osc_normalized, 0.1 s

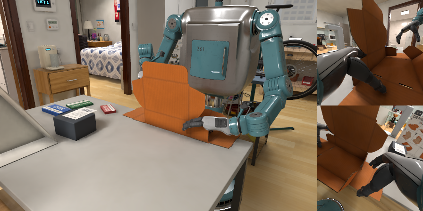R 375 -174 113, -14 39 -91, 99 8 -12, 88, tips 15 -5 124, 21 99 126, 4 98 125. L 471 132 33, -26 -73 -63, -74 57 -36, 96, tips 20 11 123, 21 -104 124, 4 -106 126. Base. Camera 1199 477 415, -76 -56 -34, -60 80 1

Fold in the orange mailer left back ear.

[-0.060, -0.116, -0.068, 0.065, 0.014, -0.122, -0.82, 0.000, 0.000, 0.000, 0.000, 0.000, 0.000, 0.000, 0.000, 0.000, 0.000, 0.000, 0.000, 0.000, 0.000, 0.000, -1.00, 0.000, 0.000, 0.000, 0.000, 0.015, 0.000, 0.000, 0.000, 0.000, 0.000, 0.000, 0.000]
